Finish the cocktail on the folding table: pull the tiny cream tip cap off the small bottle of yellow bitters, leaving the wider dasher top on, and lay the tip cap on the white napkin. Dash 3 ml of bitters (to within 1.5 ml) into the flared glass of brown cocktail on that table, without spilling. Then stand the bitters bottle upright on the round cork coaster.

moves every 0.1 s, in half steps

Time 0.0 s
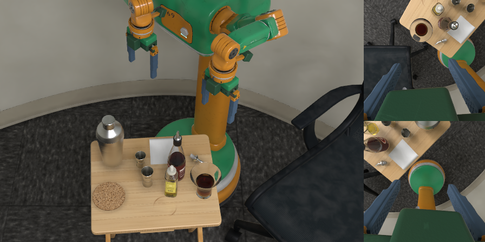C552 R482823556500600500429500570080e464773603 L534812507499600500428500569080e567766544

R500500503 L500500503
L495500504500506500500
L488502505500516500500
L477506504501532502500
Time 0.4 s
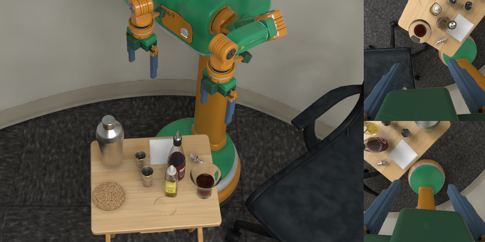C552 R482823556500600500429500570080e464773603 L532812507499600500435499576080e566766544

L467510504500546503497
L463514505500556503500
L461516504503564503500
L464518501503566503500
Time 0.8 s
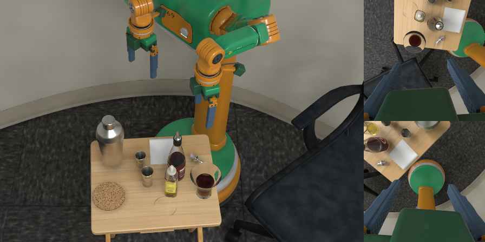C552 R482823556500600500429500570080e464773603 L524815507498600502474498597077e562768541

L467518501501568504496
R501500504 L469518500501568504500
L470518499501566504500
L472520500501566504500
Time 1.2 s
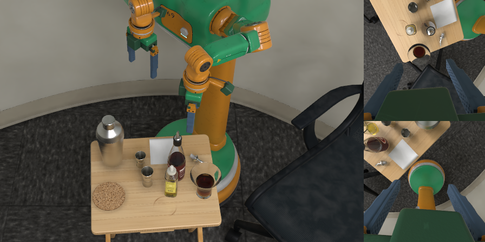C552 R482823556500600500429500570080e464773603 L517820507498600504525497597073e557770537

L473522499501566504497
L476522497501566504500
L476522497501566504500
L476524497500566503500
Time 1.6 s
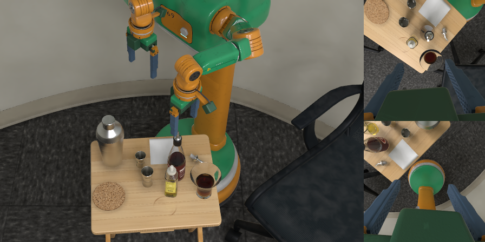C552 R482823556500600500429500570080e464773603 L511825505498600507570496572070e552774534

L479524494500566503497
L481526493501566504500
L481528493501566504500
L484530493500564503500
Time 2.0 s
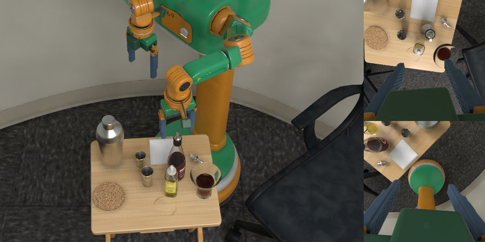C552 R482823556500600500429500570080e464773603 L507831503500600508594498535067e546778532

L487532490500564503497
L488534489501562504500
L491536486501558504500
L495532488500548503500
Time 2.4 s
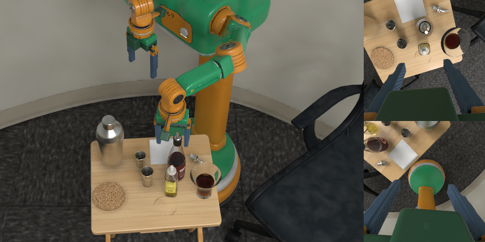C552 R482823556500600500429500570080e464773603 L505839500502600509599500484064e542783530

L496522493498534501500
L500512497498518501500
L501504502500506500497
L500500503500500500497
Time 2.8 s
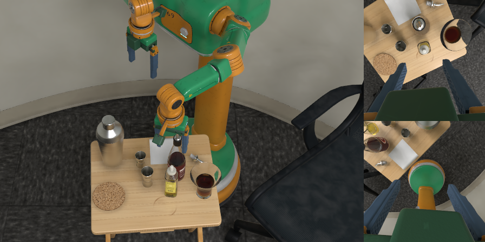C552 R482823556500600500429500570080e464773603 L504842499503600508596500472061e540785529

hold
hold
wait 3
L502498506
L502498509
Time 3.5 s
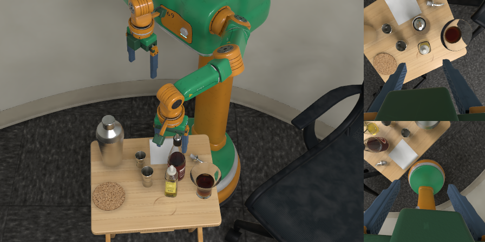C552 R482823556500600500429500570080e464773603 L504842499503600508596500472061e540785529

hold
hold
hold
R500504503 L500504503
R500514503e502516499 L501514504e496514501
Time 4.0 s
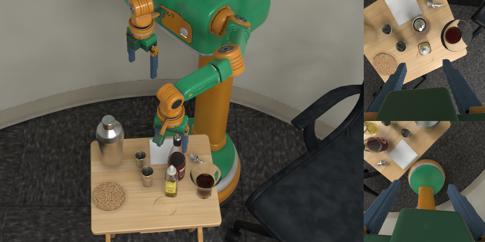C552 R482824556500600500429500570080e464773603 L504843499502600508596500472061e541785529

R500530503e502534499 L501528504e496530501
R501542504e499544498 L500540503e497542500
R501548504e496544498 L500548503e499544498
R498544504e499540498 L501544504e499542498
